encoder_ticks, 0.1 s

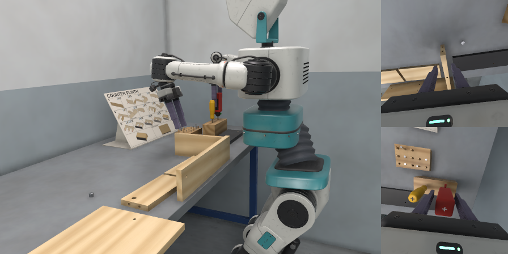R joints 93 73 -83 87 -89 100 -164, 452 -475 162, 0 0 -100, -2 -100 0, 66. L joints 95 4 -94 65 -67 99 -119, 440 -4 138, -33 1 -94, -1 -100 -1, 44. Torso joints 316. Base. Camera -191 1170 420, 43 -87 -21, -90 -44 -3
3105,2873,1106,3040,1030,3186,180,66,3131,2099,977,2789,1284,3170,696,44,316,0,0,2048

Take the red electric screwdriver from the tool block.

3063,2882,1095,3050,1022,3133,181,66,3131,2098,976,2789,1284,3170,696,44,316,0,0,2048
